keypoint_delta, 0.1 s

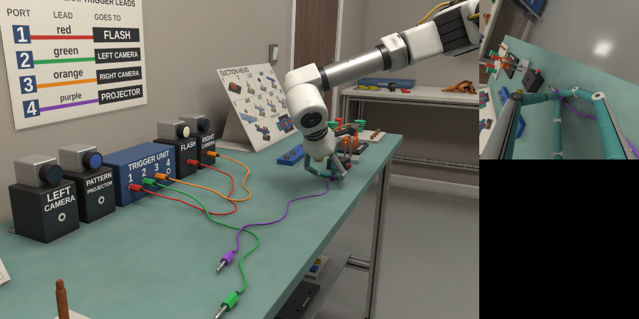R 252 357 1090, 37 71 59, -38 70 -60, 4, tips 0 -6 195, 10 1 197, -10 1 197. Base. Camera 371, 0 28 96, 100 0 0

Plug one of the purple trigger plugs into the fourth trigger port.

R501482499500489512490510492t500515495i473489488m527489488 B500500500
